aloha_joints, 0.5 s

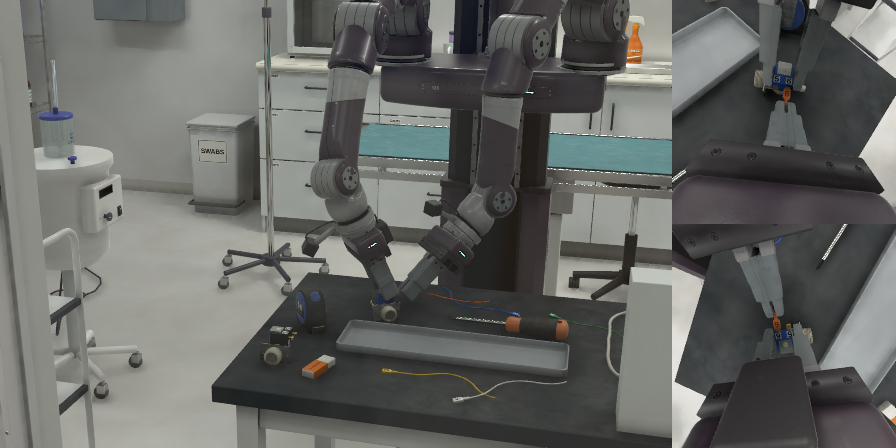R joints 0 70 34 50 28 45 -150, 451 -116 50, -25 34 -91, 81 59 0, 27. L joints -28 59 66 52 153 42 2, 415 -81 35, 42 -58 -70, -81 -59 0, 3. Torso joints 875. Base. Camera 1909 229 631, -91 -27 -30, -29 96 0
[-0.497, 1.026, 1.154, 0.904, 2.670, 0.739, 0.039, 0.03, 0.004, 1.218, 0.593, 0.874, 0.494, 0.788, -2.618, 0.29, 0.875, 0.000, 0.000, 0.000]

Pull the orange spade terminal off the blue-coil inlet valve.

[-0.532, 1.066, 1.095, 0.858, 2.675, 0.685, 0.074, 0.00, 0.002, 1.224, 0.596, 0.872, 0.510, 0.794, -2.621, 0.18, 0.875, 0.000, 0.000, 0.000]
